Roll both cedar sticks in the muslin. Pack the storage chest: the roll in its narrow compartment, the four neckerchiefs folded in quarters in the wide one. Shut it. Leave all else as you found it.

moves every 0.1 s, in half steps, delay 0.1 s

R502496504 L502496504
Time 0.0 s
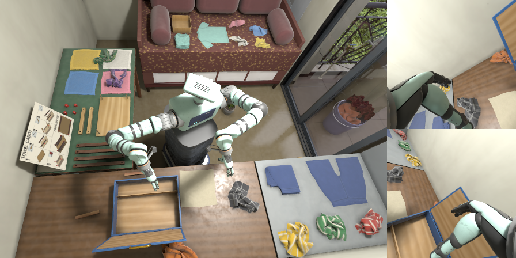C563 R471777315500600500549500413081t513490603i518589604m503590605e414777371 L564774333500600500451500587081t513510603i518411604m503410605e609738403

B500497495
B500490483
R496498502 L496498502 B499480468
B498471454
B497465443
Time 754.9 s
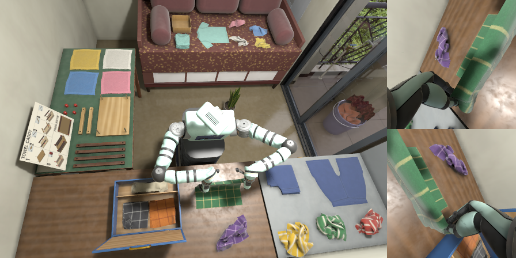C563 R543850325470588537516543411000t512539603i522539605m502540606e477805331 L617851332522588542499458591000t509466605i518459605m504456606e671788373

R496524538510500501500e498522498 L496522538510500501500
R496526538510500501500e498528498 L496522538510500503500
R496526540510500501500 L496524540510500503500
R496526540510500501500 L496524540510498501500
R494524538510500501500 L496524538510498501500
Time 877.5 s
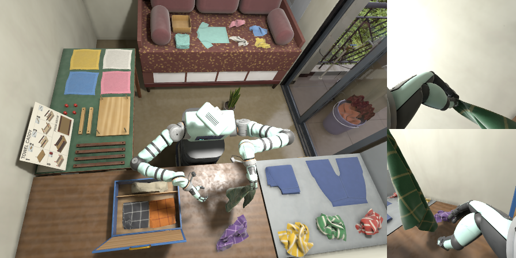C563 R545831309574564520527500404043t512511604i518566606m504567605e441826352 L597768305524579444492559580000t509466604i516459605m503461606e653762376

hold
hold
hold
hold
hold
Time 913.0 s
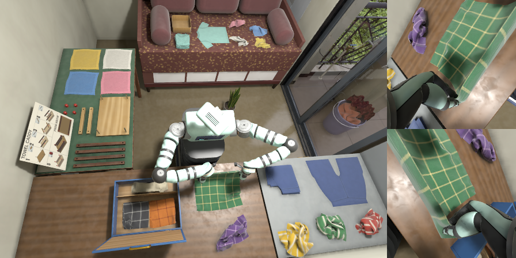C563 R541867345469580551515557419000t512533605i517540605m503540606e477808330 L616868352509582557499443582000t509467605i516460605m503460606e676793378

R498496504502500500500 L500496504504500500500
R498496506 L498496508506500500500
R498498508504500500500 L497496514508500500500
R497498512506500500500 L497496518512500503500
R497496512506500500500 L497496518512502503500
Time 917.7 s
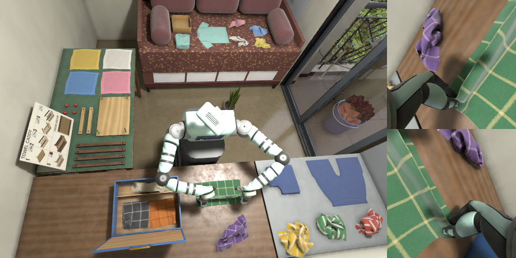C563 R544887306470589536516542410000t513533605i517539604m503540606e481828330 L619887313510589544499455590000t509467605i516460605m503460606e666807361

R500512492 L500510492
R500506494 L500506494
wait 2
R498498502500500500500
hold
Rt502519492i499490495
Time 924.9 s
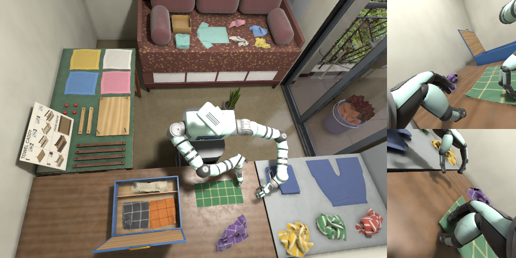C563 R617892345500600498520498402029t512518604i518560605m503560605e543832345 L646879321437577488541546579045t513489604i518432605m503432605e687839413

hold
R498498502
R498500502
R498502502
R498502502
hold
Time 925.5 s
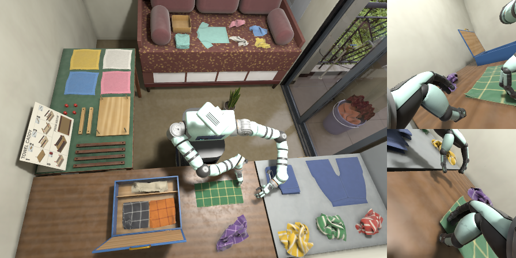C563 R617893345500600498520498402029t512518604i518560605m503560605e543832345 L646879321437577488541546579045t513489604i518432605m503432605e687839413

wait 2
R498498502
R498500502
R498500502
R498502502i500501500 L498496502
hold
R498502502
hold
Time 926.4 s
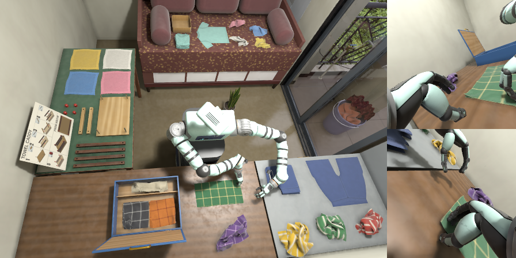C563 R617894345501600498520498402029t512519604i518559605m503560605e543832345 L646879321437577488541546579045t513489604i518432605m503432605e687839413

hold
Rt500504500i500497500m500496500
R498502500i500496500
R498500498t500504500i500496500m500495500
Rt500504500i500496500m500495500
R498500500t500504500i500496500m500495500
R498500500t500504500i500496500m500495500
R498500500t500504500i500496500m500495500
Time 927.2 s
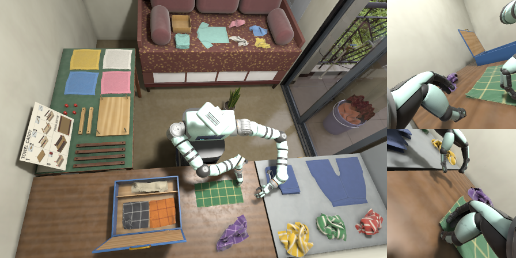C563 R617893344501600498520498402017t513524604i518554605m503553605e543832345 L646879321437577488541546579045t513489604i518432605m503432605e687839413

R498500498t500504500i500496500m500495500
Rt500504500i500496500m500495500
R498500500t500505500i500495500m500495500
R498500498t500506500i500495500m500495500
R498500498t500508499i500495500m500494500
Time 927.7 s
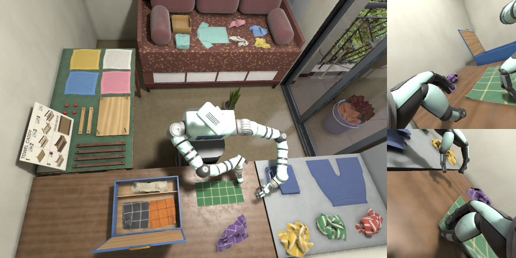C563 R618893343500600498520498402009t512526605i518548605m503547606e543832345 L646879321437577488541546579045t513489604i518432605m503432605e687839413

Rt501509499i500495500m500494500
R498500500t501504499i500494499m500499499
Ri500494499
Ri500495499
Rt501509498i500498499m500496499
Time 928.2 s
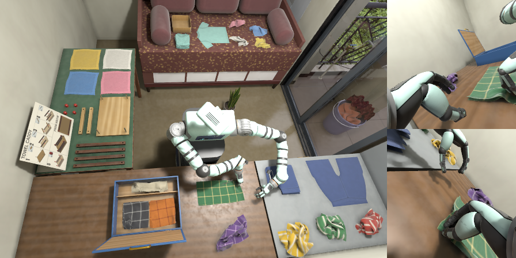C563 R618893343500600498520498402002t513529605i518541605m503545606e543832345 L646879321437577488541546579045t513489604i518432605m503432605e687839413

Rt501515495i499496498m500494498
Rt502520492i499493496m501492497
Rt502518493
R498494500 L492498504
R498486498496500500500m500494498 L484502507
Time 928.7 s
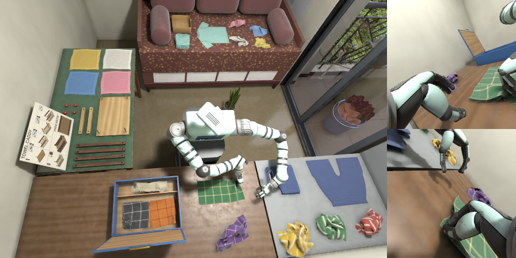C563 R618894343500600498520498402000t512533604i518538604m504542605e543833345 L646879321437577488541546579045t513489604i518432605m503432605e687839413

R498476496492498498500 L473508511e494522506
R498468496490498497500 L467510514e491532510
R498464494488498497500 L467510514500500500500e489532511
R498464492486498497500 L471510516e489532511
R499462490484498497500 L475510517e489530513
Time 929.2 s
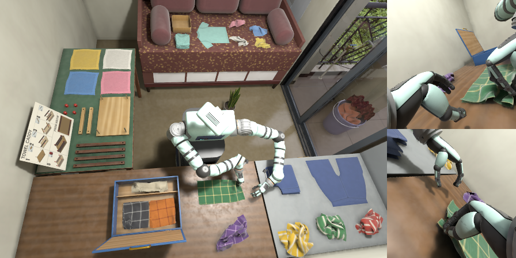C563 R618886341502599490522490403000t511535604i518538604m504543606e542828344 L639882324437577488541546579045t513489604i518432605m503432605e685845417

R499462490484498495500 L477510517e489530513
R499464490486498495500 L481506517e489524513
R498472494488498497500 L485504515e491518510
R498478496490500499500 L489502511e496512506
R498486498494500500500 L494500508
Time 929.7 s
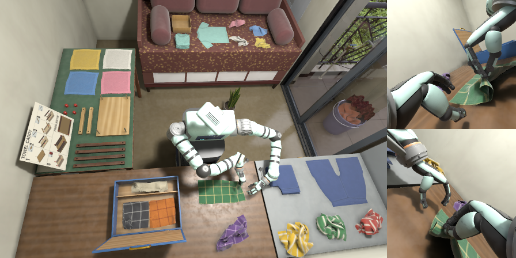C563 R618878338506597478523477405000t511535604i518538604m504543606e542824343 L634885327437577488541545579045t513489604i518432605m503432605e683850420

R500490500 L496498504
hold
hold
hold
hold
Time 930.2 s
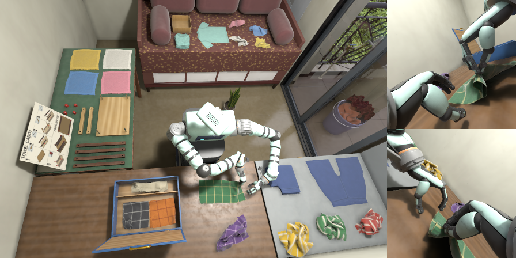C563 R618877337506597476523475406000t511535604i518538604m503543606e542823342 L633886328437577488541546579045t513489604i518432605m503432605e683851421

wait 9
L492500506
L485502509
L477506515
L471510518
L471510518
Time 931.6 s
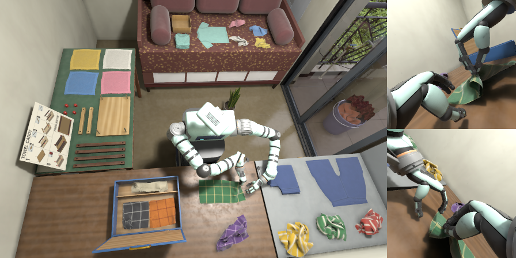C563 R618877337506597476523475406000t511535604i518538604m503543606e542823342 L631887330437577488541545579045t513489604i518432605m503432605e683851422

L469510518
L467506514
L466502508
L464500502
L464496498
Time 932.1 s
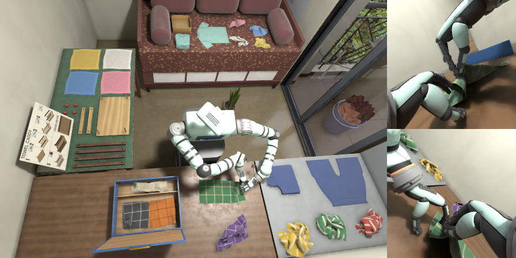C563 R618877337506597476523475406000t511535604i518538604m503543606e542823342 L622890333437577488541546579045t513489604i518432605m503432605e682853424

L468496494
L477496489
L487494479
L500494470
L506496466
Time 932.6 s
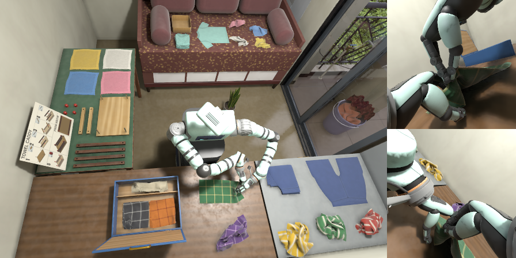C563 R618877337506597476523475406000t511535604i518538604m503543606e542823342 L615890330437577488541546579045t513489604i518432605m503432605e682854418

L506496466
L504496472e496502472
L501496480
L501494486
L500496492
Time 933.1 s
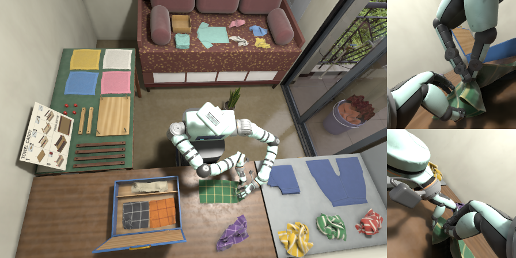C563 R618877337506597476523475406000t511535604i518538604m503543606e542823343 L617890321437577488541545579045t513489604i518432605m503432605e681855410

hold
hold
hold
R498494500498500498500 L504494504
R498492500496500498500 L512494507
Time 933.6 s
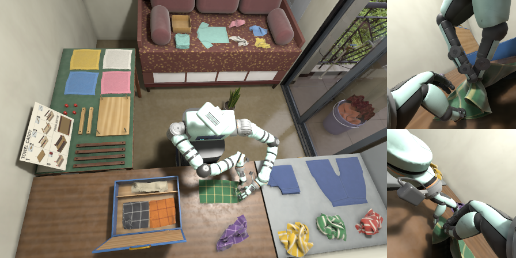C563 R618877337506597475523475406000t511535604i518538604m503543606e542823343 L618890320437577488541546579045t513489604i518432605m503432605e680855410

R498490500494500500500 L520492509
R500488498492500500500 L525490511
R500484496492500498500 L525492515
R498484496492500498500 L523492517
R498484496494500498500 L521494519
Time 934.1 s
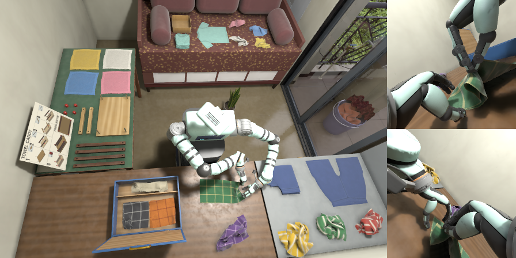C563 R619874336507595470522469408000t511535604i518538604m503543606e543822343 L624888323437577488541546579045t513489604i518432605m503432605e681854414

R500484496494500498500e498508500 L521496523
R500486498494500498500 L517496521
R498490498494500500500 L513496515
R498490498 L507496510
R498492500498500500500 L504498508
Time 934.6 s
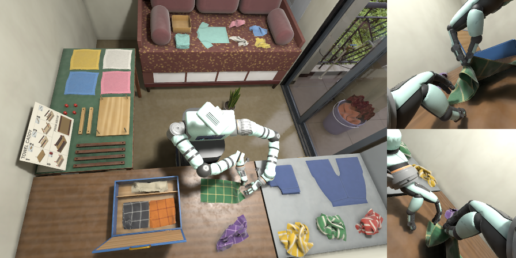C563 R619871334509593465522464410000t511536604i518538604m503543606e543822343 L629888328437577488541546579045t513489604i518432605m503432605e682853420

L502496504
L500496502
hold
hold
R498498508 L502496506502496502500
R497498514504500500500 L505496510504490506500
